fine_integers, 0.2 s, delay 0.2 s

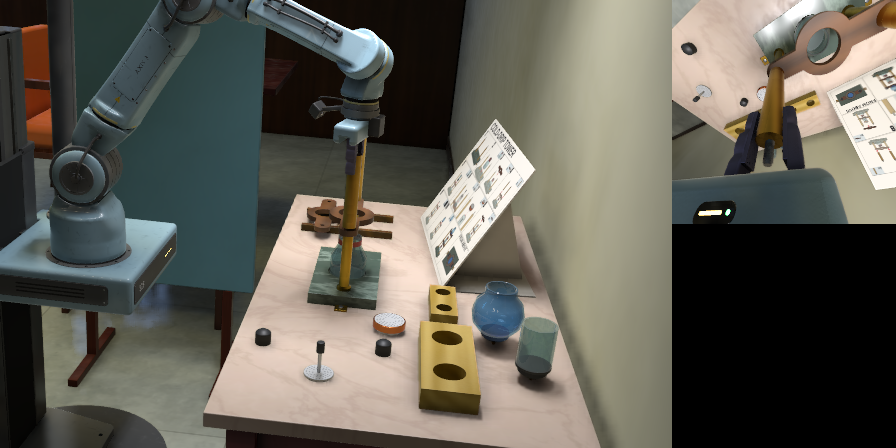R 586 -45 268, 0 0 -100, 25 97 0, 25. Camera 671 -1548 702, -7 94 -35, 99 10 7
58599,-4460,26786,4005,31118,32,2468

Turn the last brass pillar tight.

59508,-5150,26678,17241,26300,59,0
